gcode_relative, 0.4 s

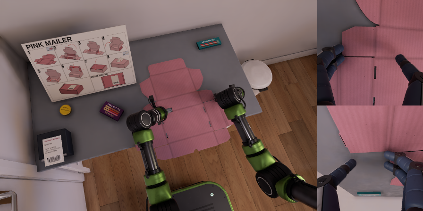R 627 -223 784, 37 -7 -93, 4 100 -6, 53, tips 0 -36 146, 12 34 146, -12 34 147. L 625 128 789, 36 -13 -92, -5 -99 12, 100, tips 0 59 146, 12 -57 147, -12 -59 147. Base. Camera 319 258 1770, 32 -14 -94, -28 -96 5

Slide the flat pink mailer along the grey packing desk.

T1 G91 G1 X22.5 Y2.5 Z30.3 A13.5 B-2.8 C10.4 S74.0
T1 M100 (thumb) 0.0 -2.5 0.0
T1 M100 (index) 0.0 -1.5 0.3
T1 M100 (middle) 0.0 2.5 0.0
T2 G91 G1 X-44.7 Y-62.0 Z16.4 A1.7 B10.2 C20.3 S95.9
T2 M100 (thumb) 0.0 -4.3 0.0
T2 M100 (index) 0.0 3.4 0.0
T2 M100 (middle) 0.0 -3.1 -0.4
